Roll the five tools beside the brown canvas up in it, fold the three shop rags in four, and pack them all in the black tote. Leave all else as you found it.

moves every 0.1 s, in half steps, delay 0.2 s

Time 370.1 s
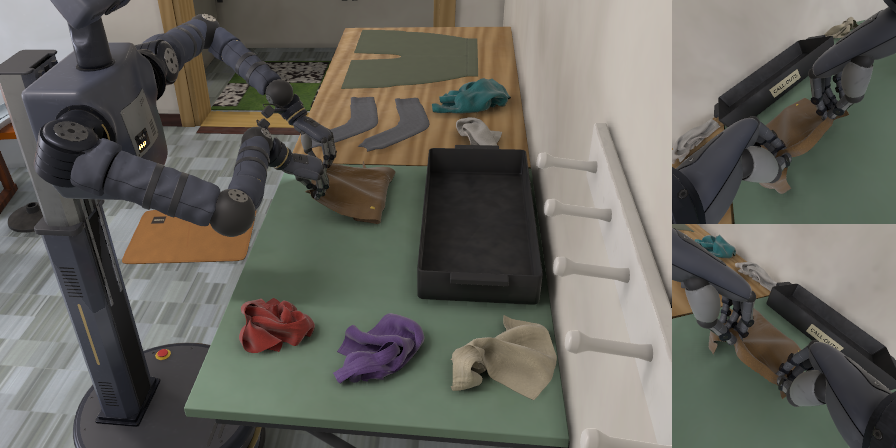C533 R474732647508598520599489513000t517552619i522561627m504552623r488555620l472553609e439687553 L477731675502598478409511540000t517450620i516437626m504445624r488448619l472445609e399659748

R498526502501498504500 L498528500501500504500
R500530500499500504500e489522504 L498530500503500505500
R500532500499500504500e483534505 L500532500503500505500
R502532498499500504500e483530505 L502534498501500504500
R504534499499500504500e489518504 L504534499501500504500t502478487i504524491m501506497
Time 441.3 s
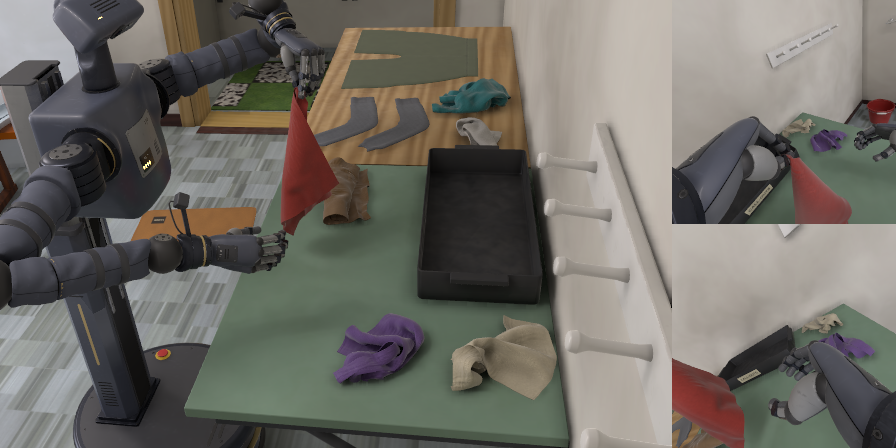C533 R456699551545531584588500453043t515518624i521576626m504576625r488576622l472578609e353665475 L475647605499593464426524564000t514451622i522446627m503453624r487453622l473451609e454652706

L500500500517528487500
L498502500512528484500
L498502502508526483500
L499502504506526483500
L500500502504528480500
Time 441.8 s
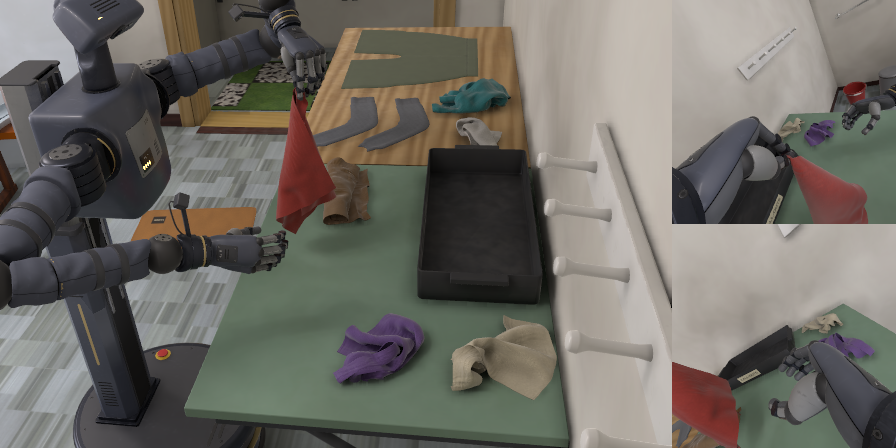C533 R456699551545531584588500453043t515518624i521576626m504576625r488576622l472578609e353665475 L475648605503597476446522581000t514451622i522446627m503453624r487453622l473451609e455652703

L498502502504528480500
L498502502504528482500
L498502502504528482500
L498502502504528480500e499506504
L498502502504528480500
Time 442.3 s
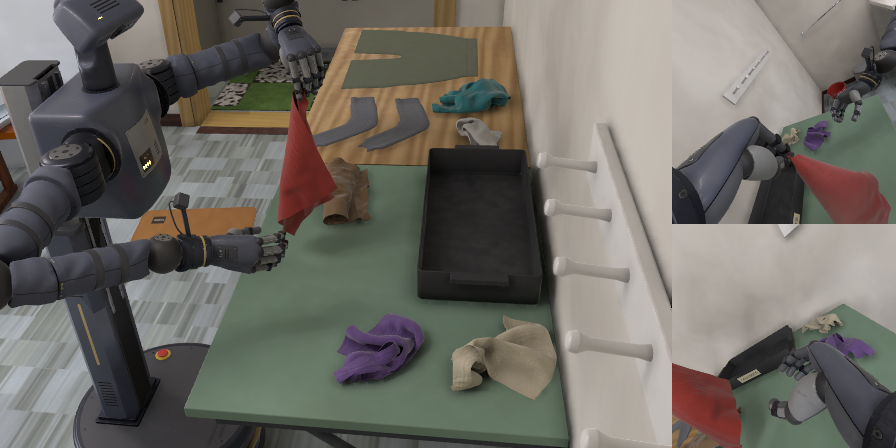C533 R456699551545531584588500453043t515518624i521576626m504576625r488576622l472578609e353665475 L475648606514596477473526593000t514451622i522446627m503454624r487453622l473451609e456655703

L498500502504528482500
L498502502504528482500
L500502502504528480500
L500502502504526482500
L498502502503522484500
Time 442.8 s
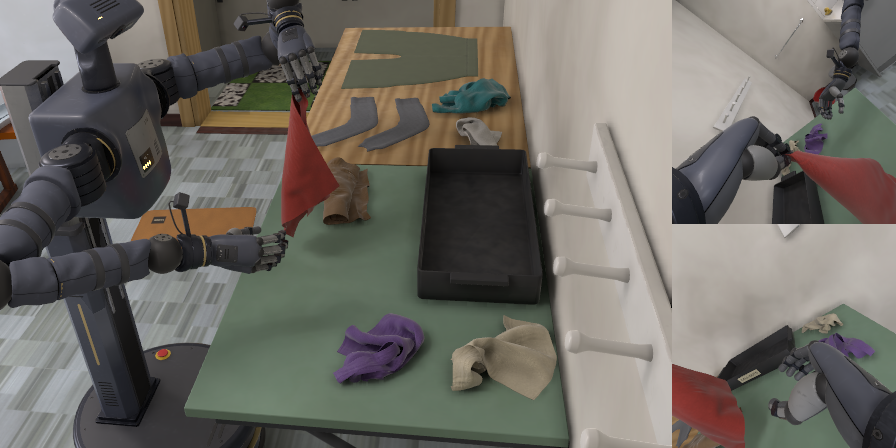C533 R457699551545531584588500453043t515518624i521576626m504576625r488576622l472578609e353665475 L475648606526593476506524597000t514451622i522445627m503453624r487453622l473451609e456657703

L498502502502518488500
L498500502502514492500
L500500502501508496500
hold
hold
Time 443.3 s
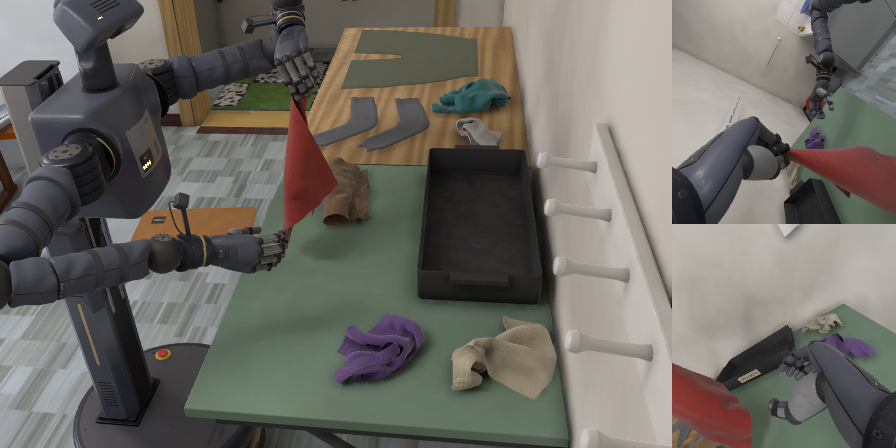C533 R456699551545531584588500453043t515518624i521576626m504576625r488576622l472578609e353665475 L475649607531591473523521595000t514450622i522445627m503453624r487453622l473451609e457659702

hold
hold
hold
L500500500500500498500
hold
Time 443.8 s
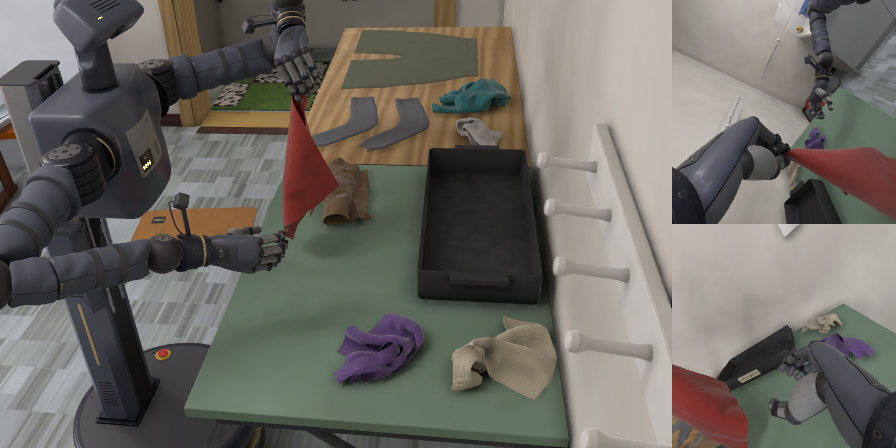C533 R456699551545531584588500453043t515518624i521576626m504576625r488576622l472578609e353665475 L475649607531591473523521595000t514450622i522445627m503453624r487453622l473451609e457659702

hold
hold
hold
hold
hold
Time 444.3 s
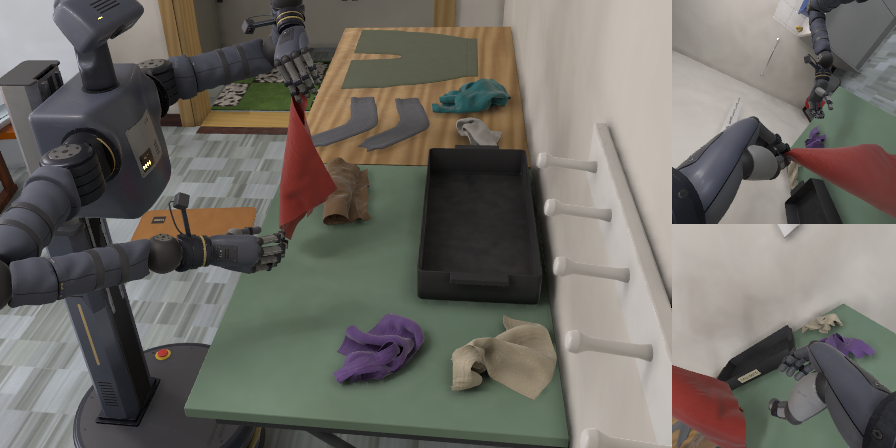C533 R456699551545531584588500453043t515518624i521576626m504576625r488576622l472578609e353665475 L475649607532591473523520595000t514450622i522445627m503453624r487453622l473451609e457659702

hold
hold
hold
hold
hold
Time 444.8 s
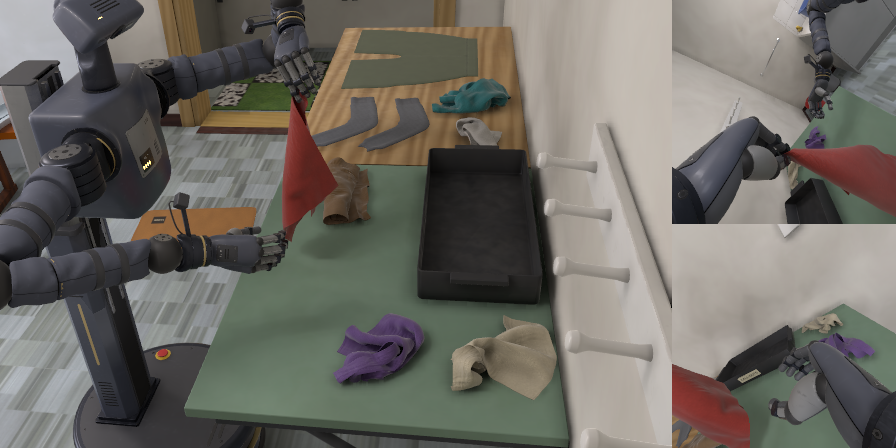C533 R456699551545531584588500453043t515518624i521576626m504576625r488576622l472578609e353665475 L475649607532591473523520595000t514450622i522445627m503453624r487453622l473451609e457659702

hold
hold
hold
hold
hold
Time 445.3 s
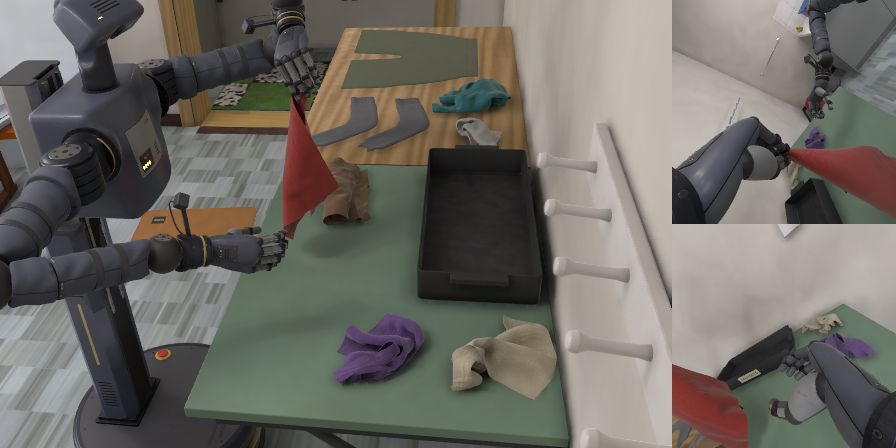C533 R456699551545531584588500453043t515518624i521576626m504576625r488576622l472578609e353665475 L475649607532591473523520595000t514450622i522445627m503453624r487453622l473451609e457659702

hold
hold
hold
hold
hold
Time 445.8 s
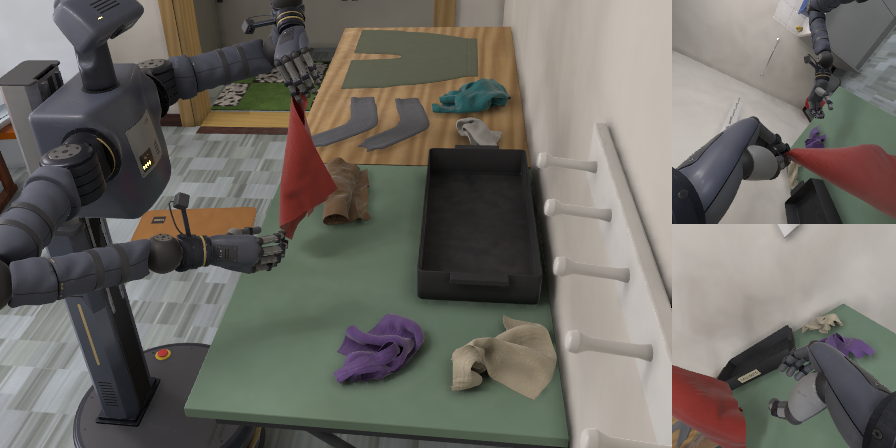C533 R456699551545531584588500453043t515518624i521576626m504576625r488576622l472578609e353665475 L475649607532591473523520595000t514450622i522445627m503453624r487453622l473451609e457659702

hold
hold
hold
hold
hold
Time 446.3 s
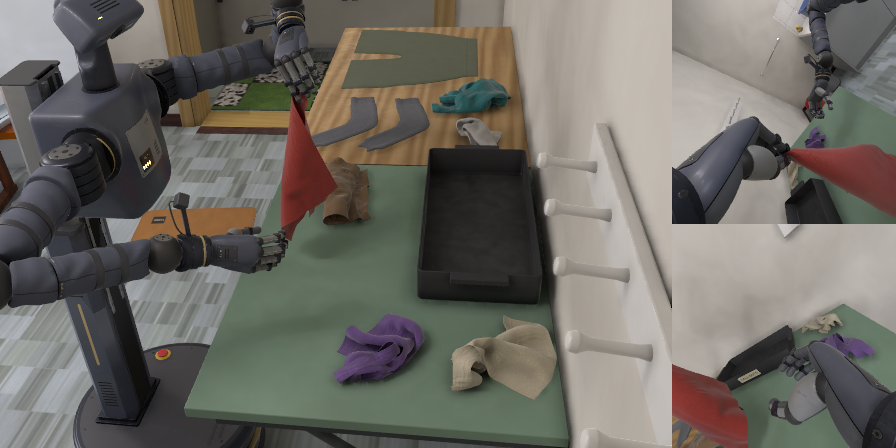C533 R456699551545531584588500453043t515518624i521576626m504576625r488576622l472578609e353665475 L475649607532591473523520595000t514450622i522445627m503453624r487453622l473451609e457659702

hold
hold
hold
hold
hold
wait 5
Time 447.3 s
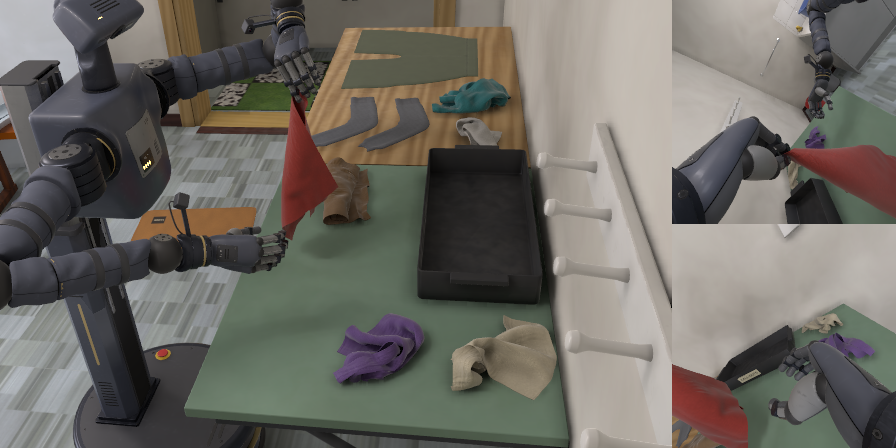C533 R456699551545531584588500453043t515518624i521576626m504576625r488576622l472578609e353665475 L475649607532591473523520595000t514450622i522445627m503453624r487453622l473451609e457659702

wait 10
L496506518501492506500
L495514536500484510500
R498498498 L496522546499478514500
R499498494 L500528549500474518500
R498500489 L502532539502472521500
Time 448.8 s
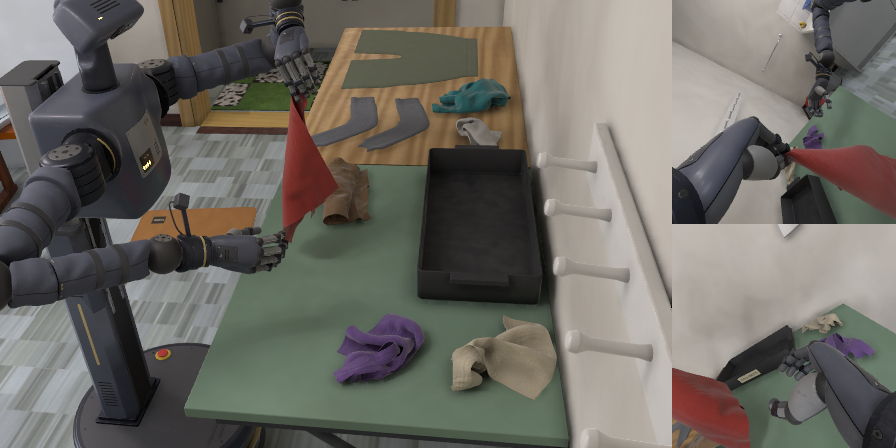C533 R457699551545531584588500453043t515518624i521576626m504576625r488576622l472578609e353665475 L474650610530592475516521596000t514450622i522445627m503453624r487453622l473451609e455660706

R499500487 L505536526502472521500
R499500485500498500500 L507540508500470520500
R497500483 L511546498498468520500e488510516
R496500479500496500500 L519548490496468520500e494512509
R497500477500496500500 L524544485494468519500e500514500
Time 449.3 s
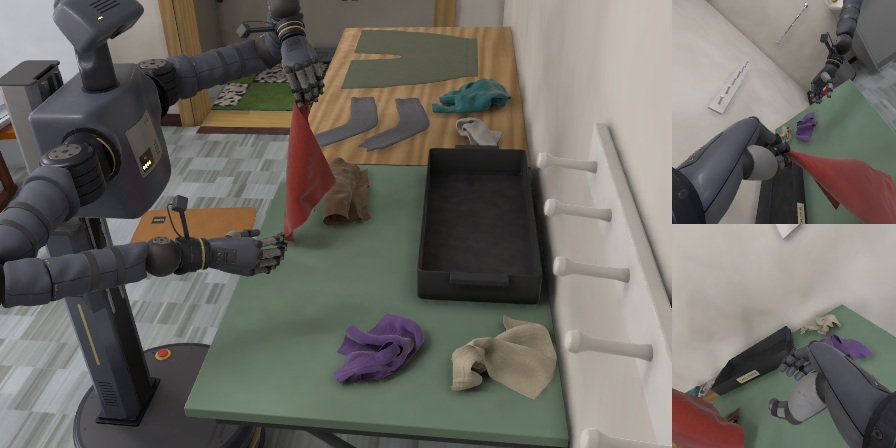C533 R456699548544531584588500453043t515518624i521576626m504576625r488576622l472578609e350665475 L475660619518597481487521597000t514450622i522445627m503454624r487453622l473451609e450664714

R499500477500496500500 L527530477492472519500
R498500479500496500500 L530516474492474517500
R500500482500496500500 L534506466493478513500
R500502480500496500500 L535502458491480512500
R500504480500496500500 L533502452489480512500
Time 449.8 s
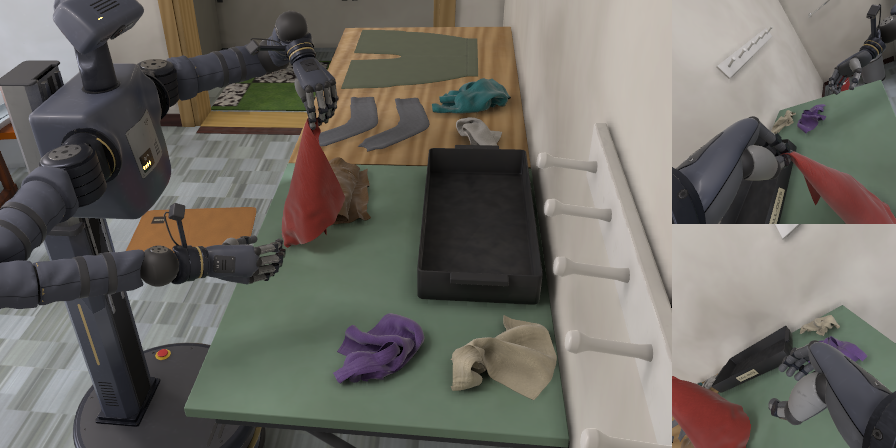C533 R455699542541531586590500457043t515518624i521576626m504576625r488576622l472578609e344666476 L482669613505598479455521587000t515450622i522445627m503453624r487453622l473451609e452666711

R502504480500496500500 L530502447490478510500
R502504480500496500500 L519500447490480510500
R501504476500496500500e496496501 L508500451490480510500
R499504473500496500500e496492501 L498500451490482508500
R500504471500496500500 L490500449490484508500
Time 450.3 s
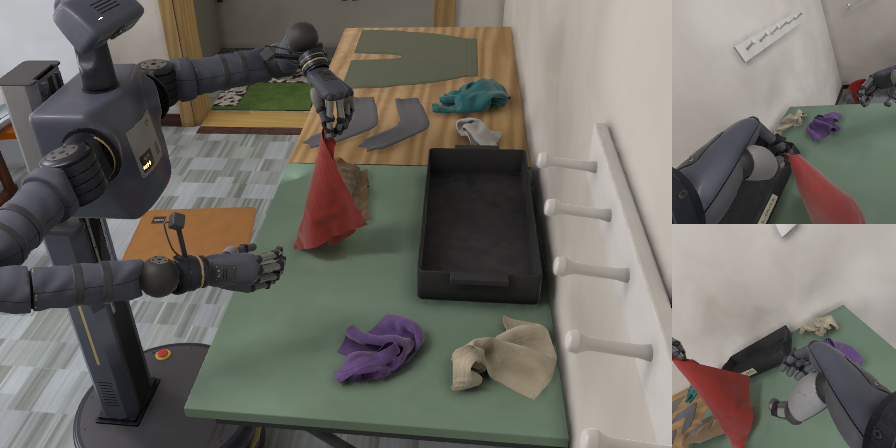C533 R456700537538531587592500460043t515518624i521576626m504576625r488576622l472578609e343668477 L489670601500596471439523576000t515450622i522444627m503453624r487453622l473451609e457667702

R501506467500496500500 L486502448490484508500
R501504467500496500500 L488498448491484506500
R500502469500496500500 L486500450491484506500
R498500471498496500500e500488498 L484500452491486506500
R496500472498496500500 L476500450491488504500
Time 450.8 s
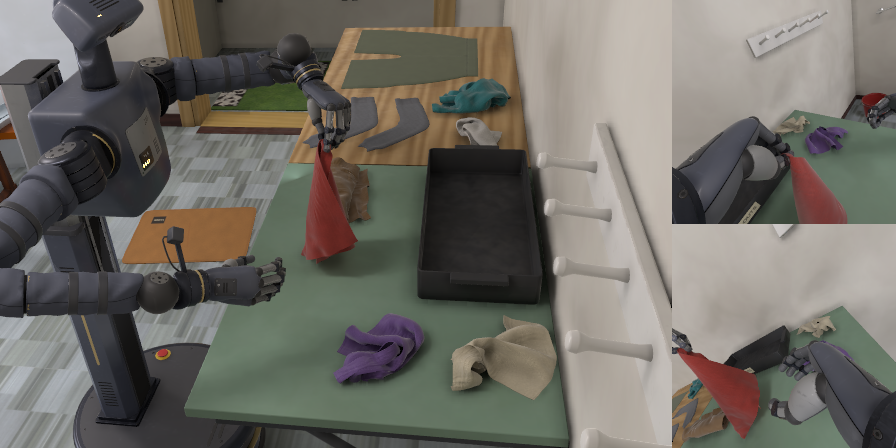C533 R456701529535531588593500463043t515518624i521576626m504576625r488576622l472578609e342667477 L487670587498593463426524563000t515450622i522444627m503453624r487453622l473451609e460666693

R497500477500496500500 L468498450491492502500
R497498477 L459498451494494501500
R497500477500498500500 L456498456493492503500
R498500481500496500500 L456494464493492503500e505490468
R499500485e500500500 L462494476493494503500
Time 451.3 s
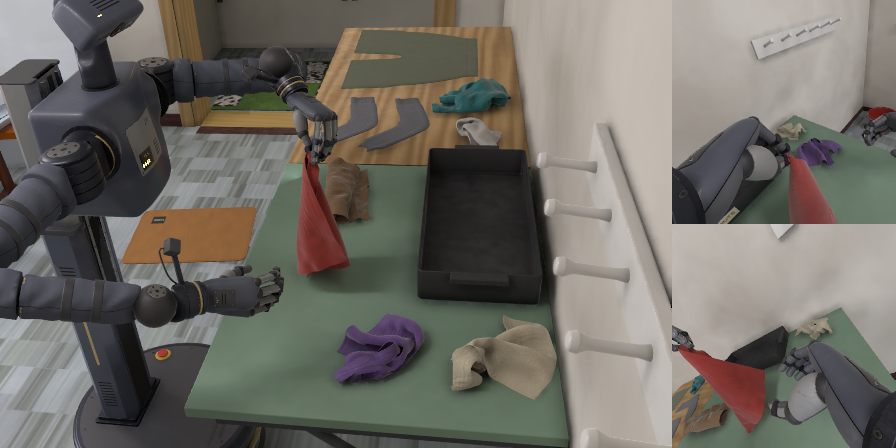C533 R455701522532532589594500467043t515518624i521576626m504576625r488576622l472578609e341665477 L479670573498590456420525554000t515450622i522444627m503453625r487453622l473451609e463667682

R500500492 L471488490495496503500
R499500494 L482482500495496503500
R499498496 L485464503496498501500
R499500496 L487454503496498501500
L489446502497498504500
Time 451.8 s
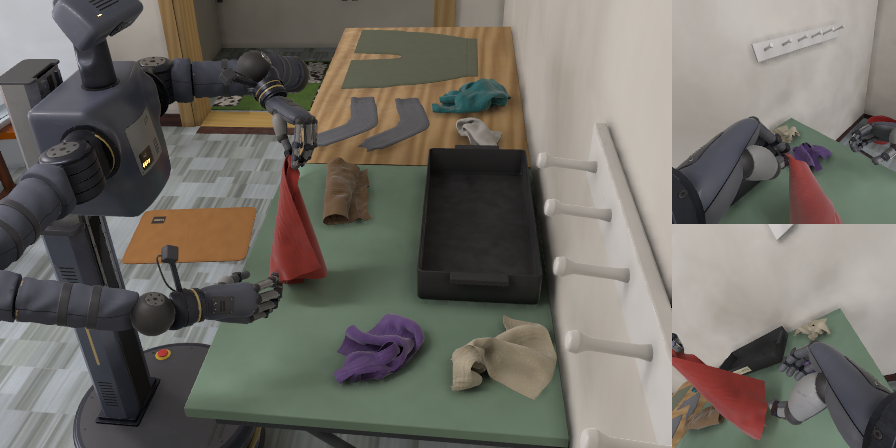C533 R454701518530532590595500468043t515518624i521576626m504576625r488576622l472578609e341665477 L470666567498587450416526548000t515450622i522444627m503453625r487453622l473451609e464664676

R498500498 L491446502497498504500
L496454501
L498464502498500500500e498474498
L500480502
hold
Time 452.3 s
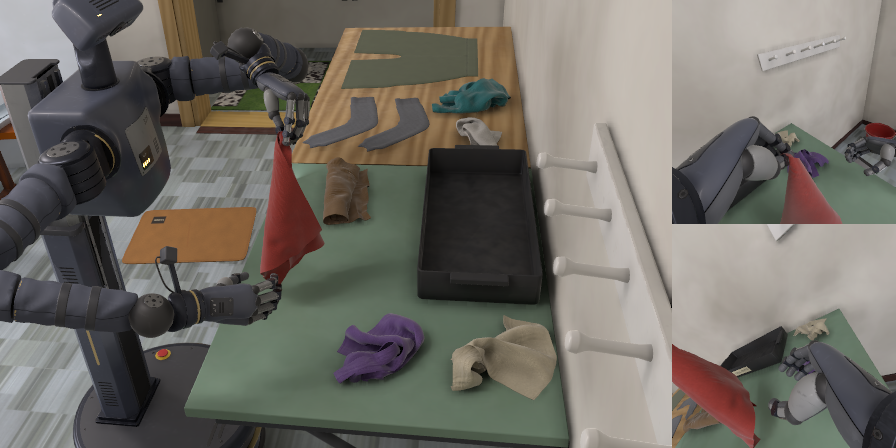C533 R454701517530532590595500468043t515518624i521576626m504576625r488576622l472578609e341665477 L468654567498586448415526546000t515450622i522444627m503453625r487453622l473451609e464658674

hold
L500500500
hold
hold
hold
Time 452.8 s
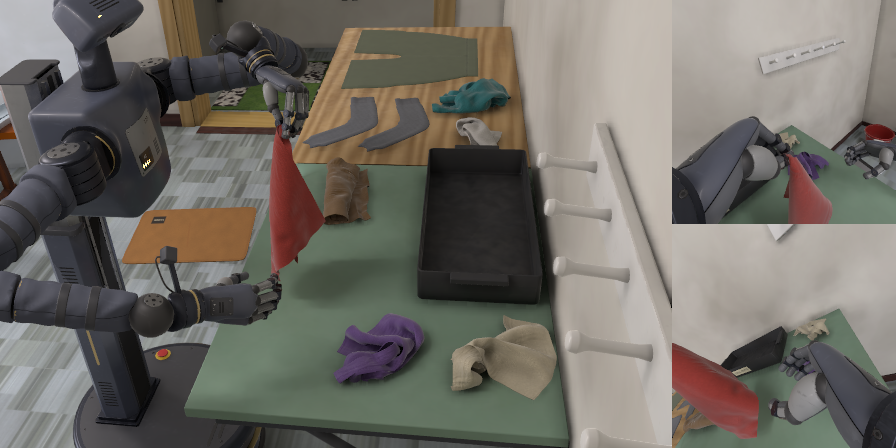C533 R454701517530532590595500468043t515518624i521576626m504576625r488576622l472578609e340665477 L468651568498585448415526547000t515450622i522444627m503453625r487453622l473451609e464656674

hold
hold
hold
hold
hold
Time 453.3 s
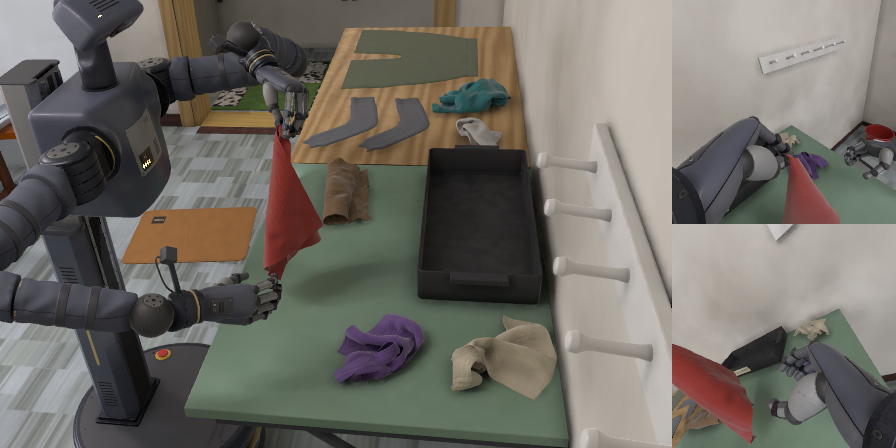C533 R454701517530532590595500468043t515518624i521576626m504576625r488576622l472578609e340665477 L468651568498585448415526547000t515450622i522444627m503453625r487453622l473451609e464656674

hold
hold
hold
hold
hold
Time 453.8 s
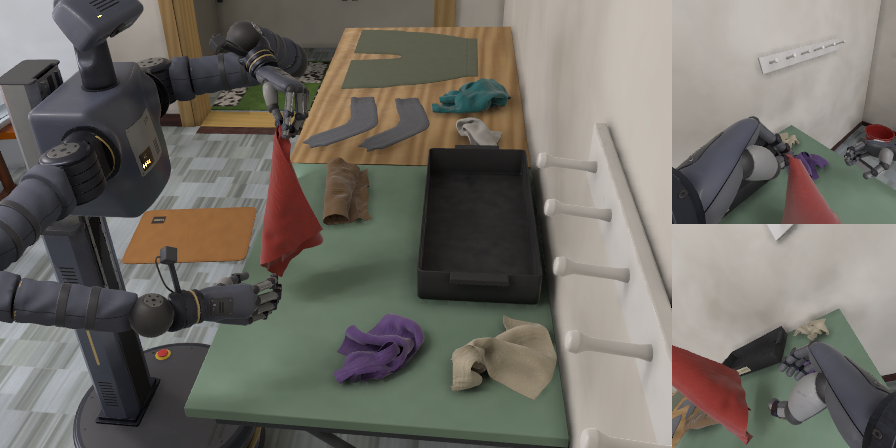C533 R454701517530532590595500468043t515518624i521576626m504576625r488576622l472578609e340665477 L468651568498585448415526547000t515450622i522444627m503453625r487453622l473451609e464656674

hold
hold
hold
hold
hold
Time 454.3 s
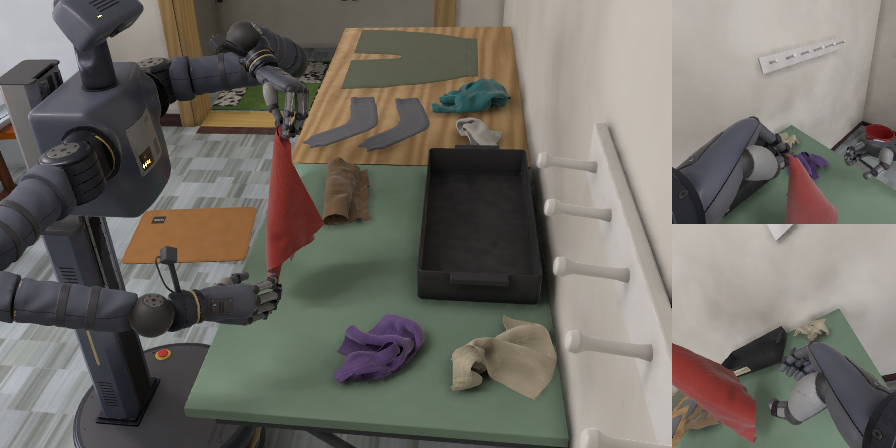C533 R454701517530532590595500468043t515518624i521576626m504576625r488576622l472578609e340665477 L468651568498585448415526547000t515450622i522444627m503453625r487453622l473451609e464656674

hold
hold
hold
hold
hold
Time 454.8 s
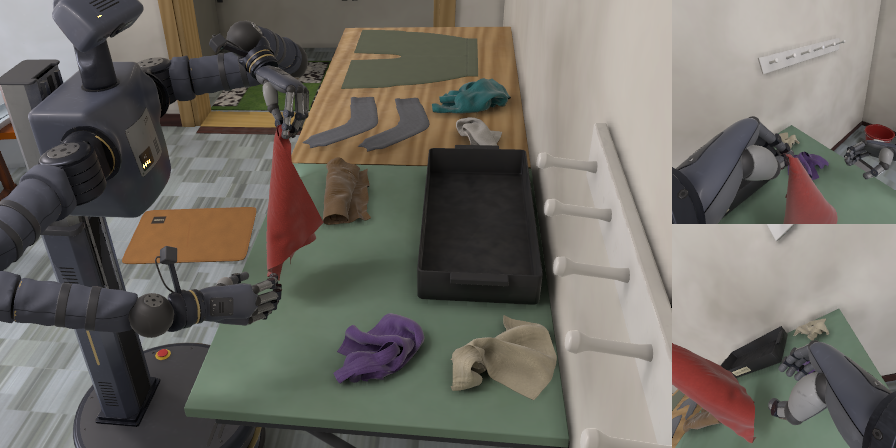C533 R454701517530532590595500468043t515518624i521576626m504576625r488576622l472578609e340665477 L468651568498585448415526547000t515450622i522444627m503453625r487453622l473451609e464656674

hold
hold
hold
hold
hold
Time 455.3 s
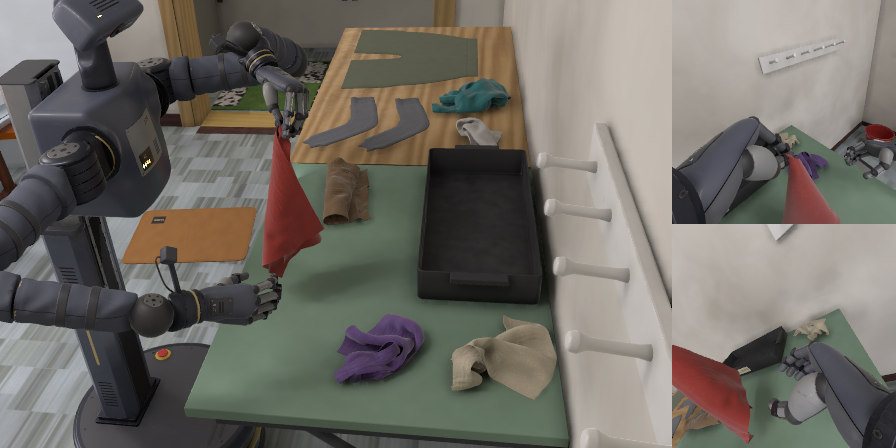C533 R454701517530532590595500468043t515518624i521576626m504576625r488576622l472578609e340665477 L468651568498585448415526547000t515450622i522444627m503453625r487453622l473451609e464656674

hold
hold
hold
hold
hold
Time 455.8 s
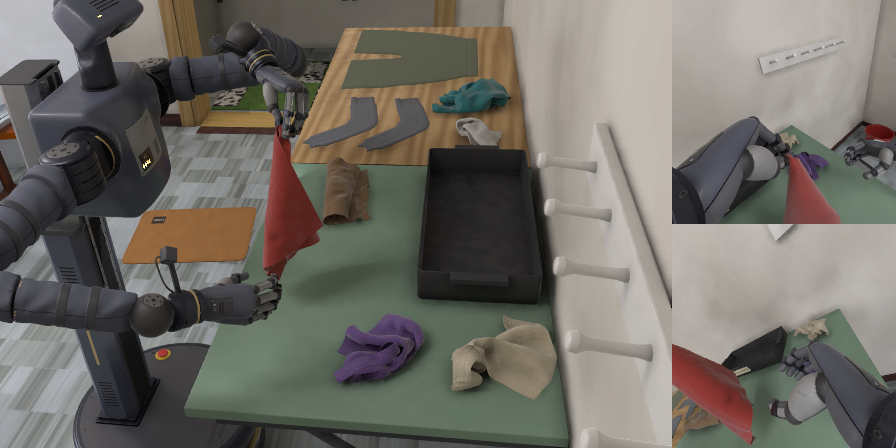C533 R454701517530532590595500468043t515518624i521576626m504576625r488576622l472578609e340665477 L468651568498585448415526547000t515450622i522444627m503453625r487453622l473451609e464656674

hold
hold
hold
hold
hold
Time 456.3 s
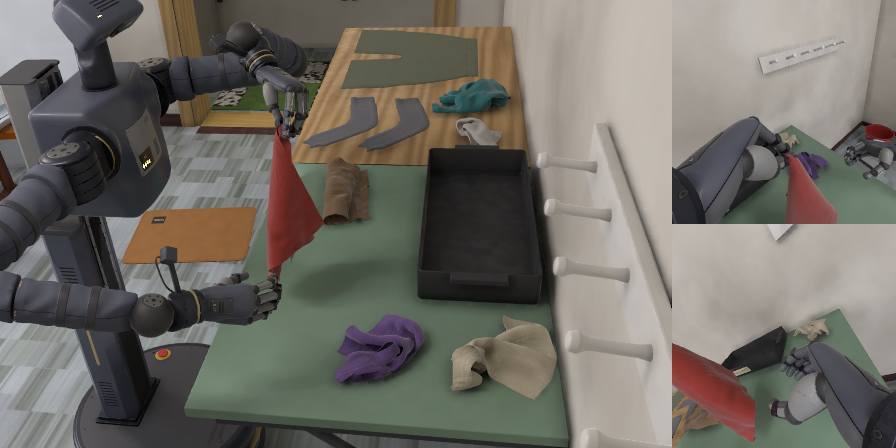C533 R454701517530532590595500468043t515518624i521576626m504576625r488576622l472578609e340665477 L468651568498585448415526547000t515450622i522444627m503453625r487453622l473451609e464656674

hold
hold
hold
hold
hold
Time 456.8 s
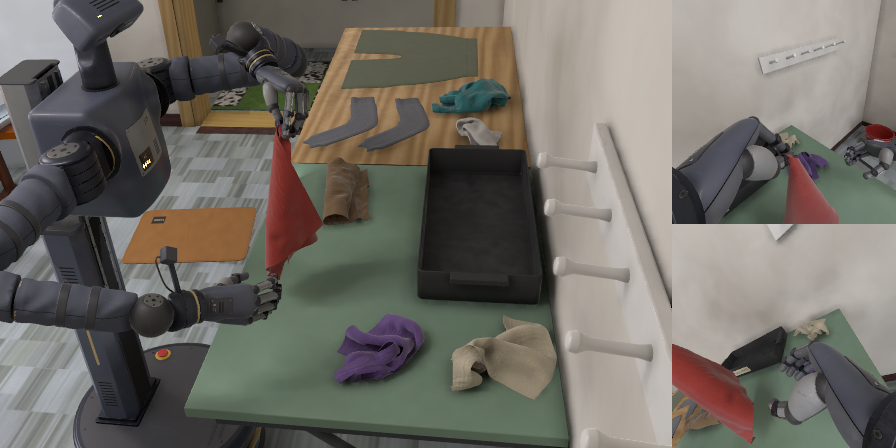C533 R454701517530532590595500468043t515518624i521576626m504576625r488576622l472578609e340665477 L468651568498585448415526547000t515450622i522444627m503453625r487453622l473451609e464656674

hold
hold
hold
hold
R505498503500496500500e513484497 L499500506498508502500
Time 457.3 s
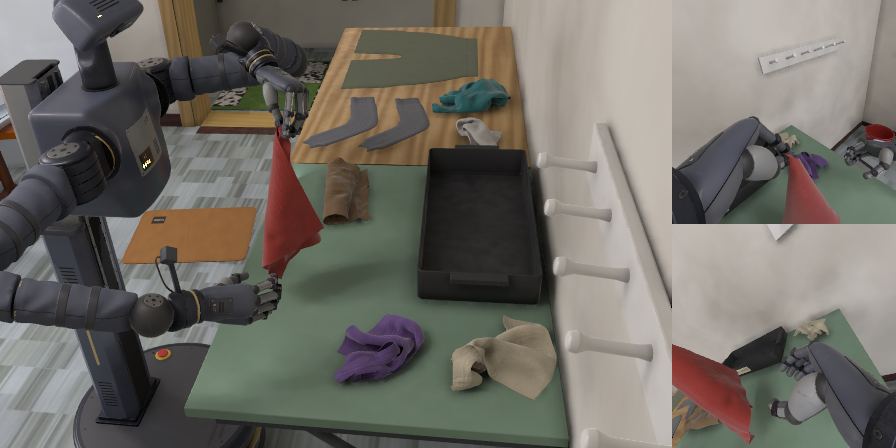C533 R454701517530532590595500468043t515518624i521576626m504576625r488576622l472578609e340665477 L468651568498585448415526547000t515450622i522444627m503453625r487453622l473451609e464656674

R509496508498492502500 L498500510498518502500
R513494515498490502500 L497500516500526500500
R517496518498488502500 L494502519500532500500
R517494516496488499500 L492498517500536500500
R516494514498488500500 L494500517500536500500
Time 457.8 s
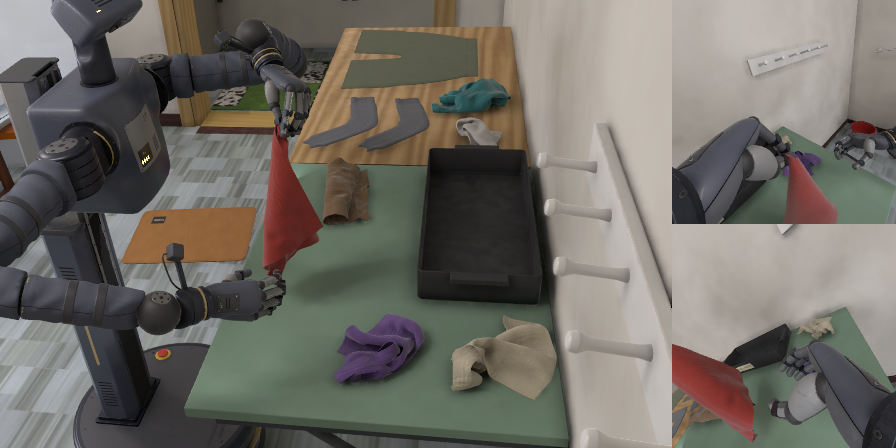C533 R457700520523533591597500475043t515518624i521576626m504576625r488576622l472578609e346663476 L467651570488585449425526561000t514450622i522445627m503453625r487453622l473451609e464659679

R517492516498488500500 L494500517500534500500
R517492516496486501500 L494500519498534500500
R517492516496486501500 L494498519498536500500
R517494516498488500500 L494498517500536500500
R517492516498488500500 L493498515500536500500
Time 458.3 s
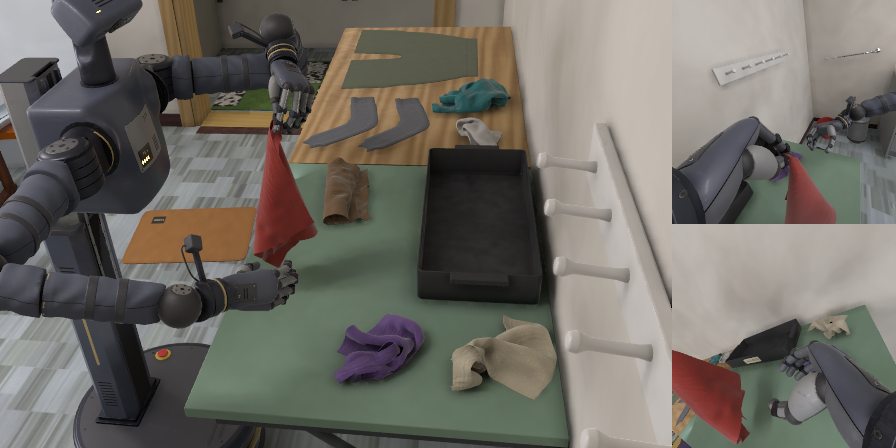C533 R460699523513536592599500486043t515518624i521576626m504576625r488576622l472578609e353662475 L464651575474585454446526580000t514450622i522445627m503453625r487453622l473451609e463664682

R515494515498488500500 L492500517500536500500
R517492516498488500500 L492500517500536500500
R517494516498488502500 L492500517500534500500
R517494516496488501500 L492500517500534500500
R517494516496488499500 L492502517500536500500
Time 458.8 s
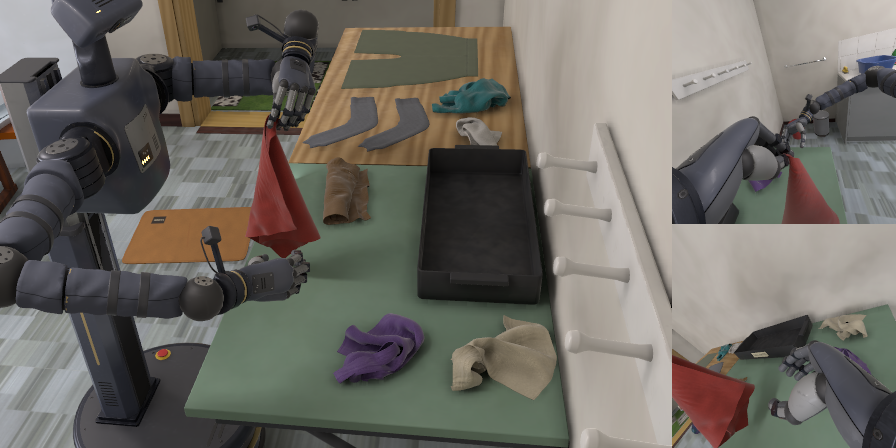C533 R465697528503537593600499497043t515518624i521576626m504576625r488576622l472578609e362661474 L462651580461585465475526593000t514450622i522445627m503452625r487453622l473451609e463668679

R517492518498486500500 L493500515500536500500
R517492516498486500500 L493500515500534500500
R517492516498488502500 L492500517500536500500
R515494515498488502500 L492500517500536500500
R515494515496488499500 L491498514500532500500e503480484
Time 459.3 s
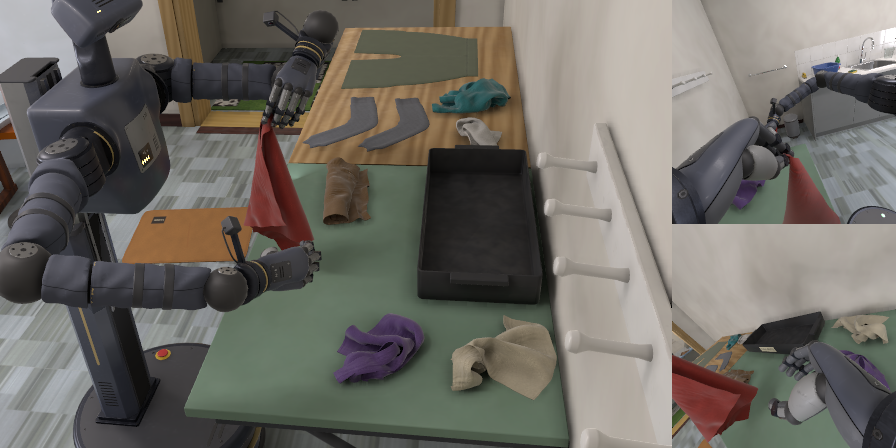C533 R469695532490540591599500511043t515518624i521576626m504576625r488576622l472578609e374659474 L460651585451585481510527596000t514450622i522445627m503452625r487453622l473451609e464669672

R513494515498490500500 L491498512500528500500e503472495
R510494510498492500500 L496500511500522500500e501476494
R509496508498494500500e518494504 L496500507500518500500e501482494
R503500505
R500502502 L500500502
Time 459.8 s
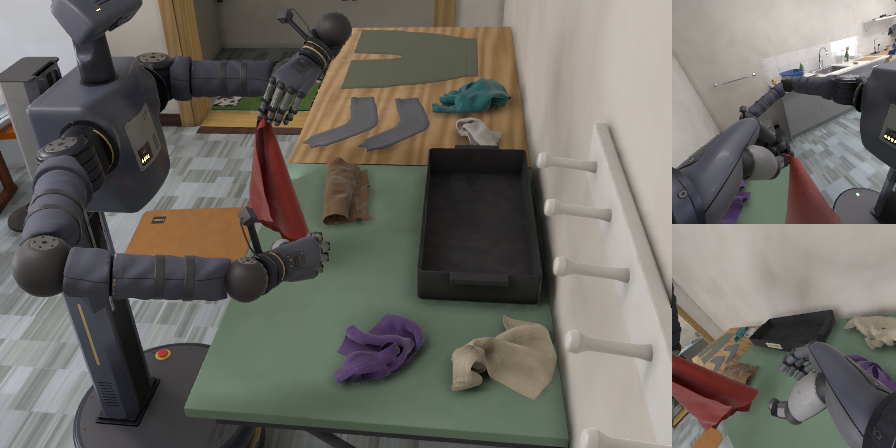C533 R472693535482542589598500519043t515518624i521576626m504576625r488576622l472578609e380658475 L458651589448585492531527591000t514450622i522445627m503452625r487453622l473451609e464665669

hold
hold
hold
L500500500500502500500
hold
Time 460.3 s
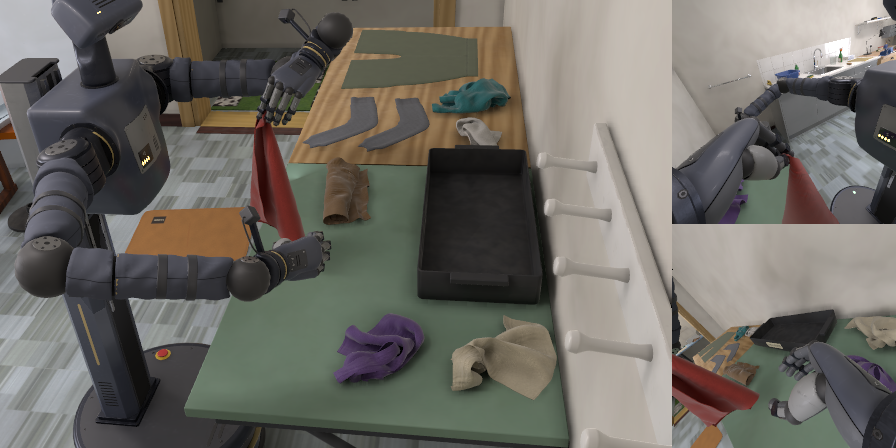C533 R472694536482542589598500520043t515518624i521576626m504576625r488576622l472578609e381659475 L458651589448585494533527590000t514450622i522445627m503452625r487453622l473451609e464664669

L500500500
hold
hold
hold
hold
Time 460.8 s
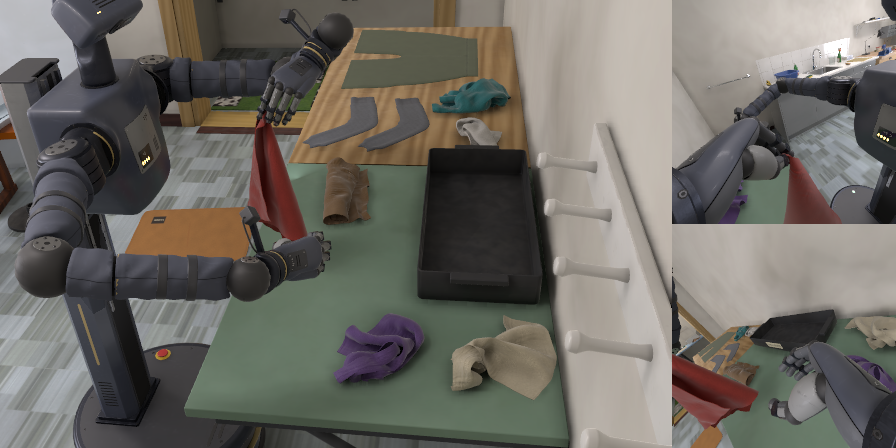C533 R472694536482542589598500520043t515518624i521576626m504576625r488576622l472578609e381659475 L458651589448585494534527590000t514450622i522445627m503452625r487453622l473451609e464664669

hold
hold
hold
hold
hold
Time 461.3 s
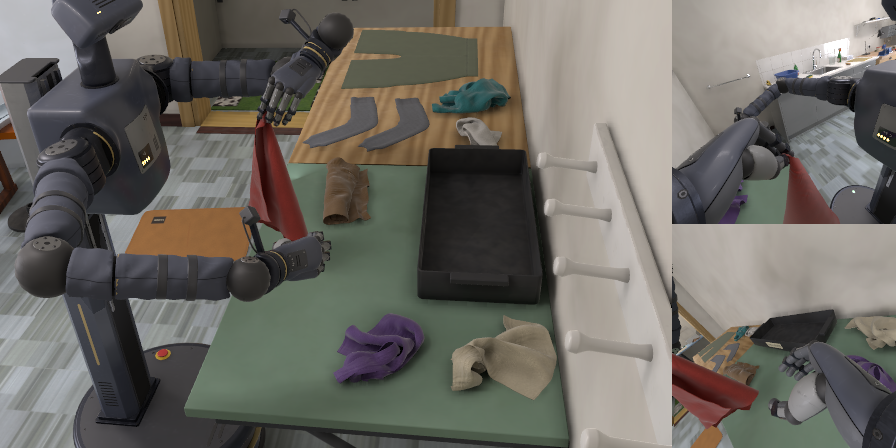C533 R472694536482542589598500520043t515518624i521576626m504576625r488576622l472578609e381659475 L458651589448585494534527590000t514450622i522445627m503452625r487453622l473451609e464664669

hold
hold
hold
hold
hold
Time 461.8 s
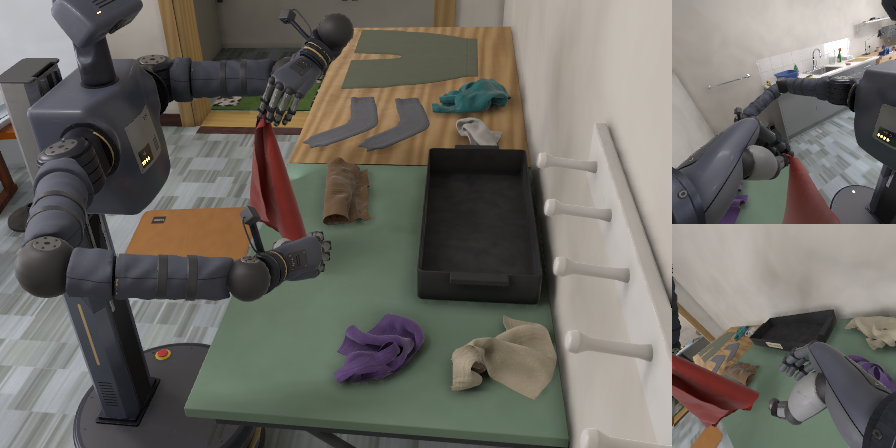C533 R472694536482542589598500520043t515518624i521576626m504576625r488576622l472578609e381659475 L458651589448585494534527590000t514450622i522445627m503452625r487453622l473451609e464664669

hold
hold
R494500517500494500500e510488502
R487502534498486500500t500501500i500499500r500499500l500499500
R481504551496480499500m500499500
R477506561496478499500m499500500
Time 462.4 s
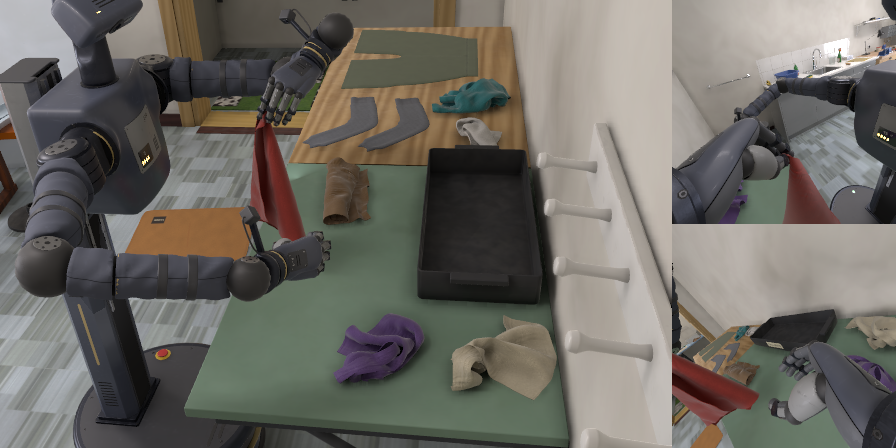C533 R472694537480542588598500521043t515518624i521576626m504576625r488576622l472578609e382658476 L458651589448585494534527590000t514450622i522445627m503452625r487453622l473451609e464663669

R476502564496478497500t501505500i500497500m500499500r500499500l500499500
R477502563498476498500t500501500i500499500m500498500r500499500
R477502559498478498500t500505500i500497500
R481502553496480499500t500499500i499500500r500499500l500499500
R485502542498484500500
